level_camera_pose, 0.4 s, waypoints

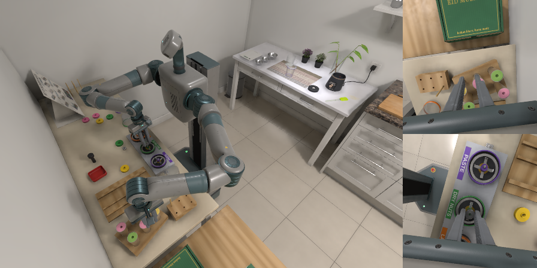R -334 969 846, 8 99 -7, -67 0 -75, 23. L -203 872 332, 0 100 0, -78 0 -63, 27. Base. Camera 1048, 0 72 69, 100 0 0
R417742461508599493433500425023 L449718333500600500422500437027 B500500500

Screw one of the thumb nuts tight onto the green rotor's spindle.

R417746461507599493432500426000
